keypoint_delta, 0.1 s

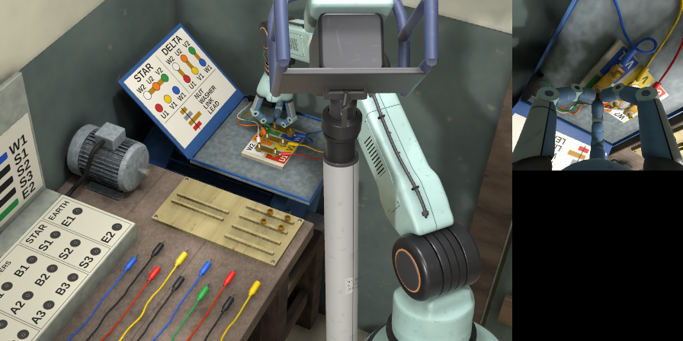R 66 1305 1603, 0 100 1, -27 1 -96, 8, tips 0 -12 133, 11 6 132, -9 5 132. Base. Camera 1344, 1 67 74, 100 -2 0

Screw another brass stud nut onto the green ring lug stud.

R499498500497500493501500507t500505496i494496496m506496496
